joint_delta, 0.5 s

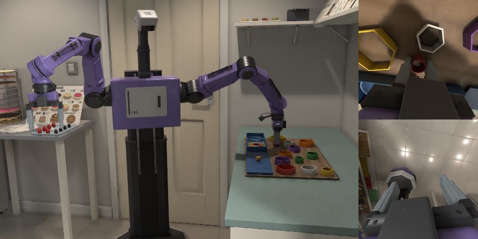R joints 152 -3 -27 85 40 -85 -3, 521 -389 1064, 0 0 -100, 0 -100 0, 94. L joints 133 47 -82 96 74 -58 -41, 59 701 814, 1 0 -100, 95 -31 1, 34. Torso joints 691. Camera 1881 -90 1344, -97 14 -20, 14 99 -2

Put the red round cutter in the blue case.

R500501500501500502499500 L519449437529510437511491
